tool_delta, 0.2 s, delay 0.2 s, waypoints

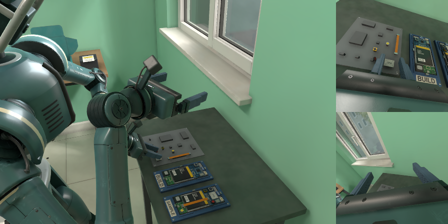R 23 287 575, 64 16 75, 74 12 -66, 110. L -65 717 855, 77 58 25, 31 0 -95, 39. Base. Camera 757, -1 53 85, 100 3 0

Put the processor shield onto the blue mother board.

R500500500 L494496498501499501500 B501500500
